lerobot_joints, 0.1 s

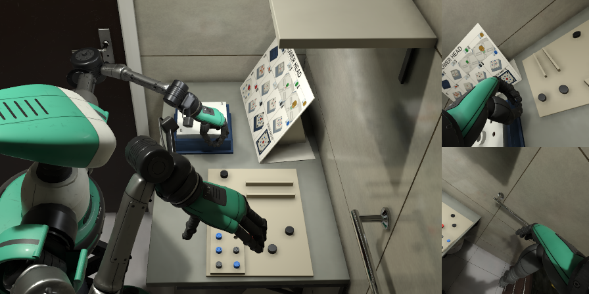R joints 137 52 -64 87 -91 116 -145, 439 -272 485, 0 0 -100, 100 0 0, 96, tips 15 -12 123, 21 106 124, 4 106 125, -13 107 122, -28 104 102. L joints 95 101 -80 137 66 -68 51, 423 352 117, 2 1 -100, -98 -19 -2, 9, tips 15 -35 124, 24 -58 126, 6 -59 125, -10 -43 56, -22 -42 51. Torso joints 206. Base. Camera 427 -762 1154, 1 72 -69, 100 -1 1
{"right_j1.pos": 136.8, "right_j2.pos": 51.7, "right_j3.pos": -64.4, "right_j4.pos": 87.3, "right_j5.pos": -91.1, "right_j6.pos": 115.6, "right_j7.pos": -144.7, "right_grip.pos": 100, "right_thumb_x.pos": 14.9, "right_thumb_y.pos": -12.0, "right_thumb_z.pos": 123.1, "right_index_x.pos": 21.1, "right_index_y.pos": 105.6, "right_index_z.pos": 124.2, "right_middle_x.pos": 3.9, "right_middle_y.pos": 106.3, "right_middle_z.pos": 125.3, "right_ring_x.pos": -12.5, "right_ring_y.pos": 106.7, "right_ring_z.pos": 121.6, "right_little_x.pos": -28.2, "right_little_y.pos": 104.4, "right_little_z.pos": 102.2, "left_j1.pos": 95.5, "left_j2.pos": 101.2, "left_j3.pos": -79.7, "left_j4.pos": 136.7, "left_j5.pos": 66.0, "left_j6.pos": -68.0, "left_j7.pos": 51.3, "left_grip.pos": 9, "left_thumb_x.pos": 15.4, "left_thumb_y.pos": -34.8, "left_thumb_z.pos": 123.7, "left_index_x.pos": 24.3, "left_index_y.pos": -57.6, "left_index_z.pos": 125.5, "left_middle_x.pos": 6.3, "left_middle_y.pos": -59.3, "left_middle_z.pos": 125.1, "left_ring_x.pos": -10.1, "left_ring_y.pos": -43.1, "left_ring_z.pos": 55.7, "left_little_x.pos": -22.0, "left_little_y.pos": -42.0, "left_little_z.pos": 50.8, "t1.pos": 205.6, "forward.pos": 0.0, "left.pos": 0.0, "turn_left.pos": 0.0}

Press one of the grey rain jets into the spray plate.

{"right_j1.pos": 136.8, "right_j2.pos": 51.7, "right_j3.pos": -64.4, "right_j4.pos": 87.2, "right_j5.pos": -91.1, "right_j6.pos": 115.6, "right_j7.pos": -144.7, "right_grip.pos": 100, "right_thumb_x.pos": 14.9, "right_thumb_y.pos": -12.0, "right_thumb_z.pos": 123.1, "right_index_x.pos": 21.1, "right_index_y.pos": 105.6, "right_index_z.pos": 124.3, "right_middle_x.pos": 3.9, "right_middle_y.pos": 106.3, "right_middle_z.pos": 125.3, "right_ring_x.pos": -12.6, "right_ring_y.pos": 106.7, "right_ring_z.pos": 121.6, "right_little_x.pos": -28.2, "right_little_y.pos": 104.3, "right_little_z.pos": 102.2, "left_j1.pos": 97.2, "left_j2.pos": 107.0, "left_j3.pos": -80.5, "left_j4.pos": 134.0, "left_j5.pos": 67.1, "left_j6.pos": -68.4, "left_j7.pos": 49.8, "left_grip.pos": 0, "left_thumb_x.pos": 16.3, "left_thumb_y.pos": -47.6, "left_thumb_z.pos": 119.5, "left_index_x.pos": 22.8, "left_index_y.pos": -51.1, "left_index_z.pos": 123.4, "left_middle_x.pos": 6.0, "left_middle_y.pos": -52.5, "left_middle_z.pos": 122.2, "left_ring_x.pos": -10.2, "left_ring_y.pos": -43.4, "left_ring_z.pos": 55.6, "left_little_x.pos": -21.6, "left_little_y.pos": -42.0, "left_little_z.pos": 50.7, "t1.pos": 205.4, "forward.pos": -0.1, "left.pos": 0.0, "turn_left.pos": 0.0}
